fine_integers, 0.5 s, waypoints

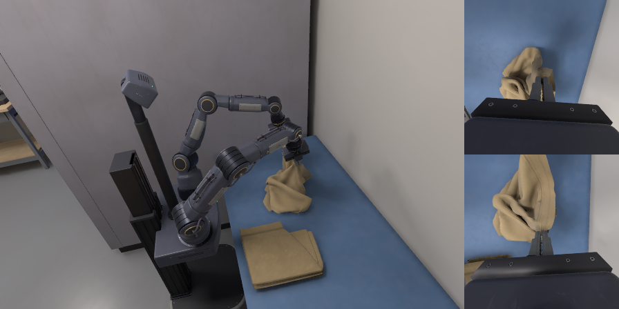R 589 -33 247, 21 22 -95, 98 -2 21, 2. L 588 157 248, 20 0 -98, 98 -8 19, 3. Base. Camera 234 -966 1049, 5 81 -58, 98 -17 -14
58905,-3309,24735,-21833,-21923,-4849,202,58844,15714,24836,22047,20336,2153,348,0,0,0

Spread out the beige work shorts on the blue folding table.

56461,-1897,32258,-22478,-22424,-6183,129,56781,17669,32289,20500,20425,3474,495,-2,-8,-3
